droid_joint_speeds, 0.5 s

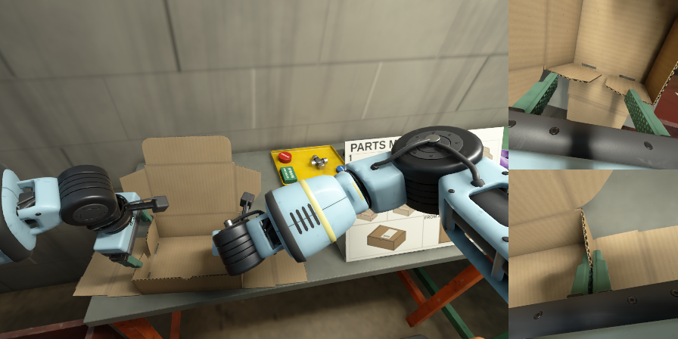R joints 112 14 -115 106 42 -77 113, 520 -40 49, 61 -6 -79, -10 -99 0, 2. L joints 113 43 -101 109 72 -72 -27, 521 184 96, 25 -4 -97, -96 11 -26, 93. Torso joints 432. Base. Head -10 40. Camera 183 -15 552, 76 -13 -64, -17 -98 0

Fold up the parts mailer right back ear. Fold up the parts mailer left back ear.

[-0.04, -0.03, -0.05, 0.05, -0.18, -0.09, 0.11, 1.00, -0.01, -0.03, 0.01, -0.06, 0.09, -0.02, -0.05, 0.14, 0.001, 0.000, 0.000, 0.000, 0.00, 0.00]
